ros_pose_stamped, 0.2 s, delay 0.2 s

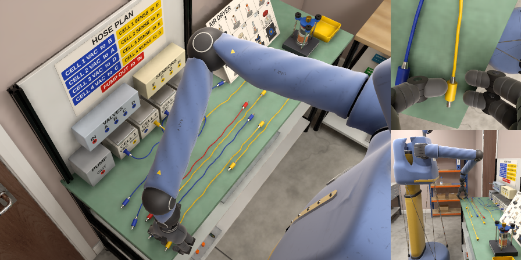R 459 221 7, 0 0 -100, -93 -37 0, 21, tips 0 -23 159, 15 21 160, -15 21 160. Base. Camera 115 464 1319, 39 -40 -83, -72 -70 0
pose: {position: {x: 0.4587, y: 0.2211, z: 0.0069}, orientation: {x: 0.828, y: -0.560, z: 0.000, w: 0.000}}
gripper: {position: 0.0209}
thumb: {thumb_x: 0.0000, thumb_y: -0.0226, thumb_z: 0.1587}
index: {index_x: 0.0152, index_y: 0.0210, index_z: 0.1601}
middle: {middle_x: -0.0152, middle_y: 0.0207, middle_z: 0.1602}
base: {forward: 0.0000, left: 0.0000, turn_left: 0.000}

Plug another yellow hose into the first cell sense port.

pose: {position: {x: 0.4577, y: 0.2213, z: 0.0001}, orientation: {x: 0.830, y: -0.558, z: 0.000, w: 0.001}}
gripper: {position: 0.0194}
thumb: {thumb_x: 0.0000, thumb_y: -0.0200, thumb_z: 0.1585}
index: {index_x: 0.0152, index_y: 0.0186, index_z: 0.1599}
middle: {middle_x: -0.0152, middle_y: 0.0183, middle_z: 0.1599}
